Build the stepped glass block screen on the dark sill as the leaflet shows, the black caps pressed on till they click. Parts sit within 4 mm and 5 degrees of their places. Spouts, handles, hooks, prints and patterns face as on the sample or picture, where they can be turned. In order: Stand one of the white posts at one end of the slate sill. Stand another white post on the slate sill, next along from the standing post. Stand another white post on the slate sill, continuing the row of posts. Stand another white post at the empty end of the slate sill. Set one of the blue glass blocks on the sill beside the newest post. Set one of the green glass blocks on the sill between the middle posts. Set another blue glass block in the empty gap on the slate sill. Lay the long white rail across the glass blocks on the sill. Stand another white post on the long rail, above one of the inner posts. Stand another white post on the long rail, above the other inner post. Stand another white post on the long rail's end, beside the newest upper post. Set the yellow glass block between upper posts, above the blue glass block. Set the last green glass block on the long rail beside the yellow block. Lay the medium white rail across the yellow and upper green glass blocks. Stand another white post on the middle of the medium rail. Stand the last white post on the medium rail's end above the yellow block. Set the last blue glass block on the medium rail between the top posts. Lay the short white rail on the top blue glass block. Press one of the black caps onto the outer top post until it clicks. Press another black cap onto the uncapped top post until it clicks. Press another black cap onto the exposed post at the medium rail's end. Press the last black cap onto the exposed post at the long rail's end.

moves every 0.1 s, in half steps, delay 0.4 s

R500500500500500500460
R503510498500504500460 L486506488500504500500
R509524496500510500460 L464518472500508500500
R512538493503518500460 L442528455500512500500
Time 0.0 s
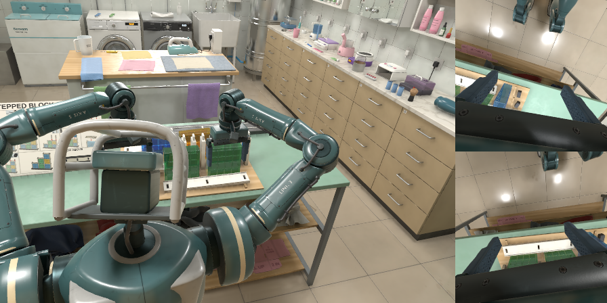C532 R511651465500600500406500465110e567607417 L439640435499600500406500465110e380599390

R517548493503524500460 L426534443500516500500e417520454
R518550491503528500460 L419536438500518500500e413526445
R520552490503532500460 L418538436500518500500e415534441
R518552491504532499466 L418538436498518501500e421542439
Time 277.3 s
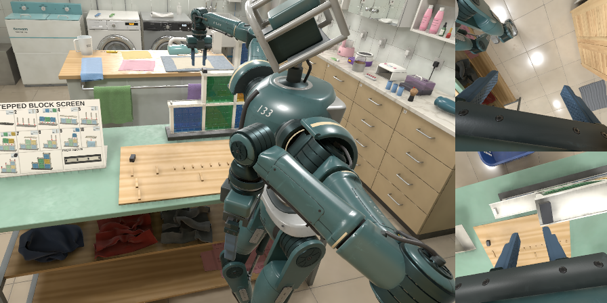C532 R472622618500600500596500528040e535576577 L515625362500600500464500407110e570593315

R437558435504508502500
R439560438504506502500e460534507
R437564437504506502500e452540506
R439566441504508502500
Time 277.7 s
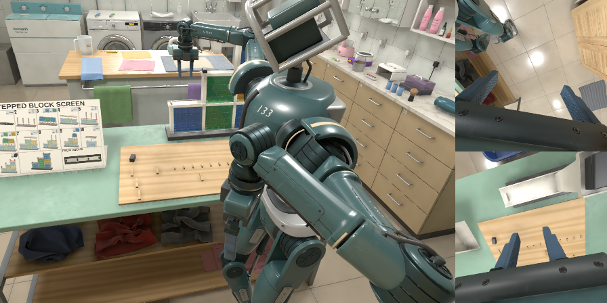C532 R459632602500600503597499525040e531577578 L515625362500600500464500407110e570593315

R443572443504508502500
R443570445504506502500
R444572447506506501500
R444576447506508501500
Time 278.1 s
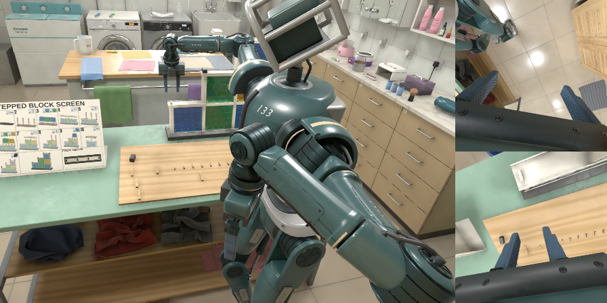C532 R445645588499600506598500519040e522584579 L515625362500600500464500407110e570593315

R445578449506508501500
R443578450506508501500
R444578451503506500500
R447578452503506500500
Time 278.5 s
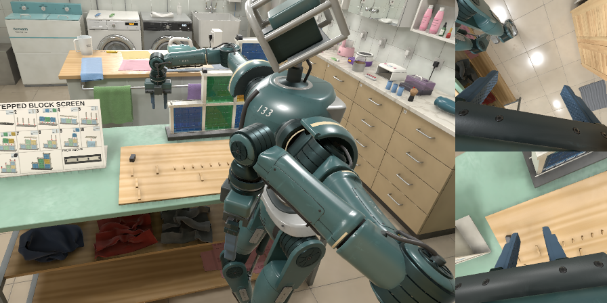C532 R434659577498600509599500515040e510594578 L515625362500600500464500407110e570593315

R447578452506506501500
R446578450504506502500
R447576452504504502500
R457562462503502500500
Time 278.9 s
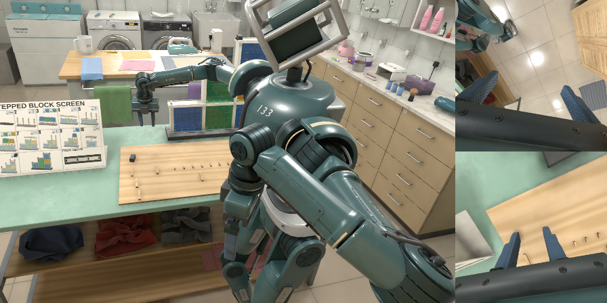C532 R421677564499599513600500509040e496608572 L515625362500600500464500407110e570593315

R467546469503502500500
R480528483
R491514492
hold
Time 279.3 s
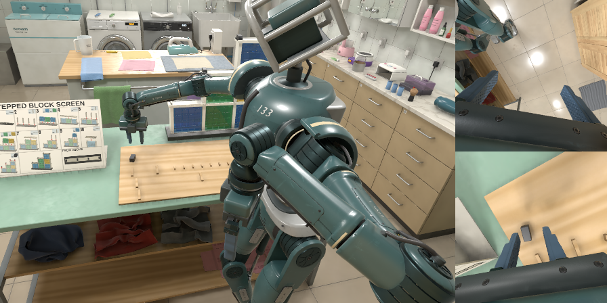C532 R410692554499599516600501506040e484621560 L515625362500600500464500407110e570593315

hold
hold
hold
hold
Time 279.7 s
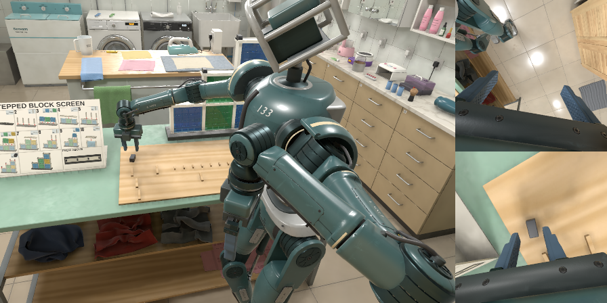C532 R405699550498598517600501505040e478626553 L515625362500600500464500407110e570593315

R501500502
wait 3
R500514500
R501528502
R503538500
R501542502
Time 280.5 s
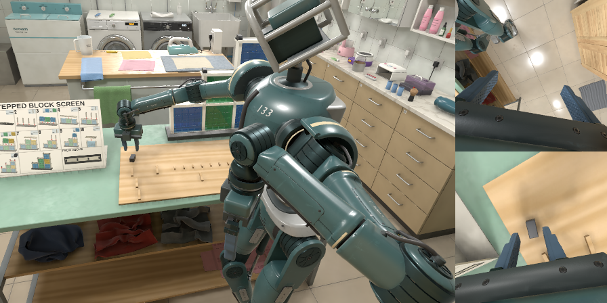C532 R405699550498598517600501505040e478625553 L515625362500600500464500407110e570593315

R500536500
R500526500500500500460
R500514500
R500506500
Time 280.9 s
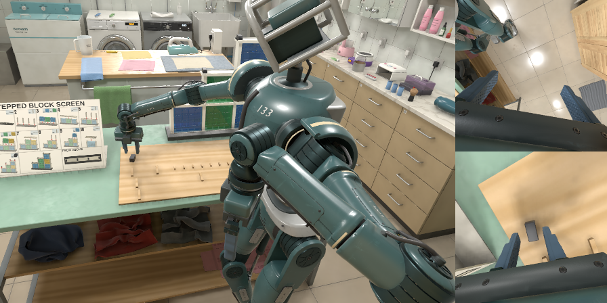C532 R405704550498599517600501505040e478628552 L515625362500600500464500407110e570593315

hold
hold
hold
hold
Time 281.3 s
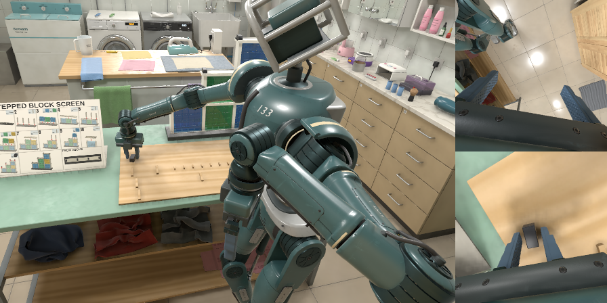C532 R405710550498599517600501505029e477630549 L515625362500600500464500407110e570593315

R500482500
R501464502
R503454508
R509452518
R517444537500496500500
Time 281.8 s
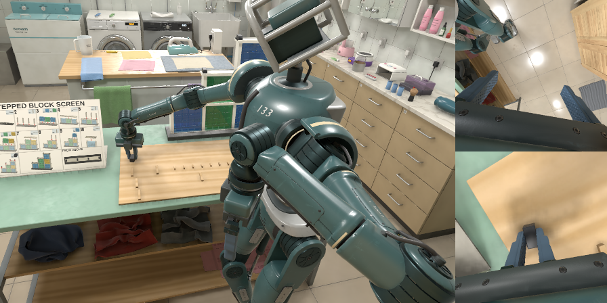C532 R405710550498599517600501505019e477630549 L515625362500600500464500407110e570593315

R527434554500494500500
R536432566500492500500
R538432572500492500500
R538432576499492498500
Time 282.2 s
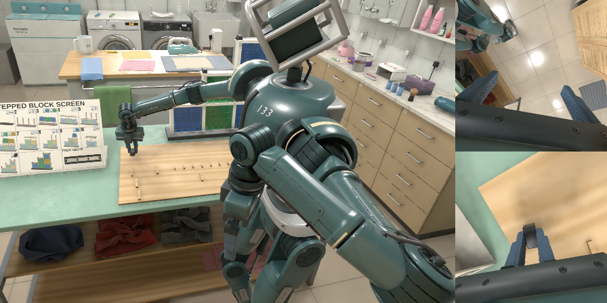C532 R406701552498598517600501505019e479626554 L515625362500600500464500407110e570593315

R540432578499490498500
R541434576500490500500
R541438576500490500500
R542438581500488500500
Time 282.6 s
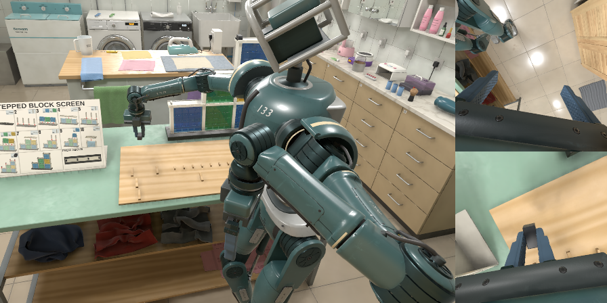C532 R413687566497598517599501510019e488617565 L515625362500600500464500407110e570593315

R543440582500490500500
R547446584500490500500
R549456583500492500500
R551472586500492500500
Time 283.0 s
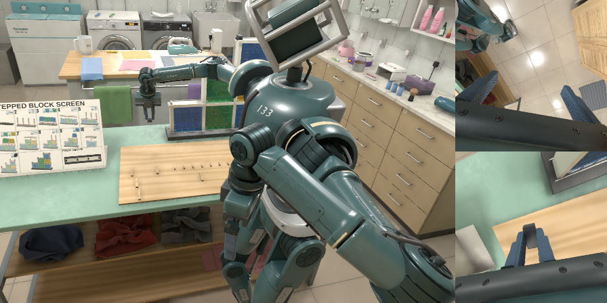C532 R422673583496599517598501517019e499606573 L515625362500600500464500407110e570593315

R550486582500494500500
R538498562500496500500
R526506538502496499500
R513506518502498499500
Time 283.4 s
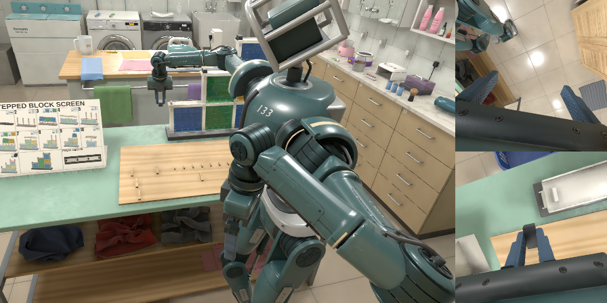C532 R431663599495599516597501524019e508596577 L515625362500600500464500407110e570593315

hold
hold
hold
hold
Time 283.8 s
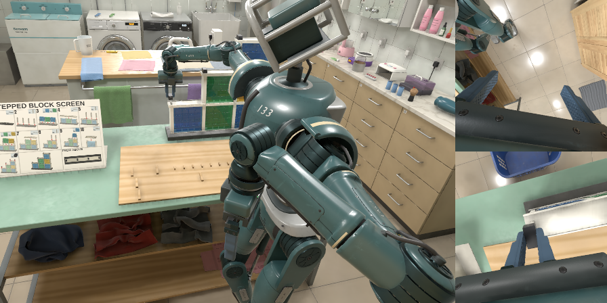C532 R440661615495599516596500528019e511592578 L515625362500600500464500407110e570593315

hold
R499500498
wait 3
R497512500
R498522501
R498524501
R500520500
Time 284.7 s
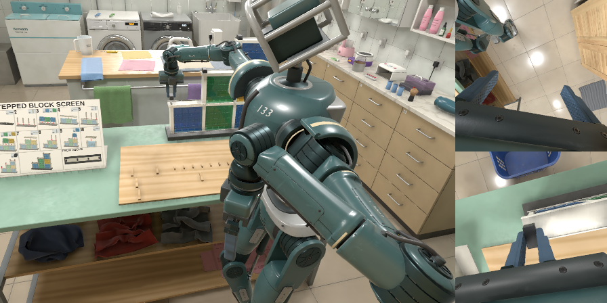C532 R441661616495599516596500528019e512592578 L515625362500600500464500407110e570593315

R500516500
R500516500
R500520500
R498522501
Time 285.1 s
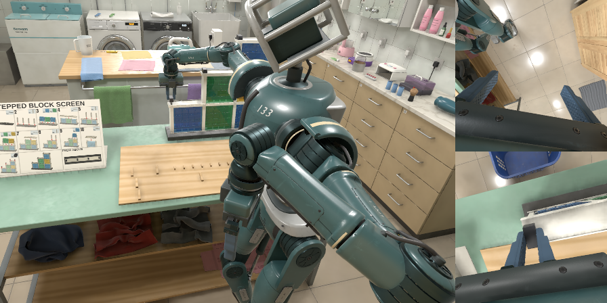C532 R440665616495599516596500528019e510593578 L515625362500600500464500407110e570593315

R500528503
R500538503
hold
R498534501
